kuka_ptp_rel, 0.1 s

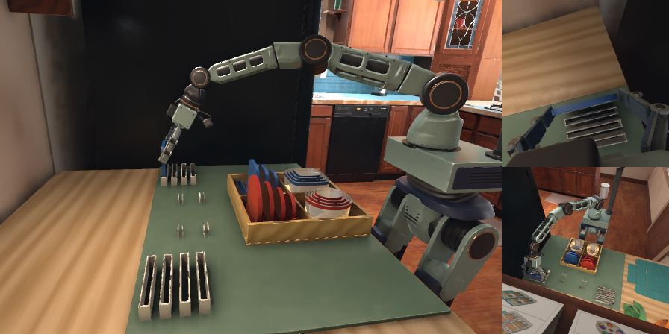R joints 32 72 24 41 -14 45 -22, 790 -284 91, 47 0 -88, 0 -100 0, 135. Torso joints 423. Base. Camera 718 786 408, -20 -93 -32, -98 19 4

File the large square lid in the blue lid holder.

PTP_REL {A1 -0.04, A2 0.08, A3 -0.05, A4 0.10, A5 -0.01, A6 -0.21, A7 0.04}
